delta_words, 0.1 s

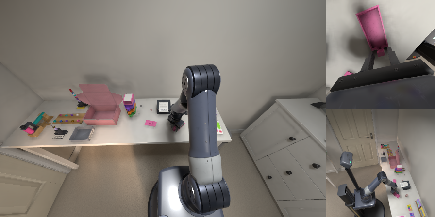R 88 722 436, 0 100 0, 71 0 -71, 40. Base. Head 0 49. Camera 752, 0 75 66, 100 0 0

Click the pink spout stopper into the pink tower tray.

R up 3 tipaway 0 B500500500 E501500
